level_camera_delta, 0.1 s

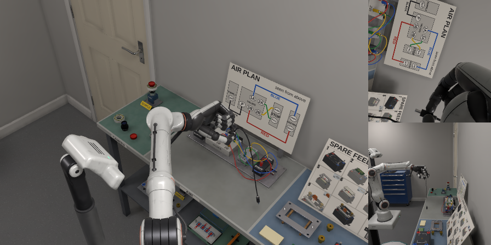R 174 906 949, 88 37 -29, 31 0 95, 0, tips 25 51 154, 27 77 157, 9 64 89, -14 61 79, -31 59 72. Base. Camera 1307, -1 66 75, 100 1 0

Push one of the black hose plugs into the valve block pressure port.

R481499517500500499501t502516493i502485492m500500500r500500500l501500500 B500500500
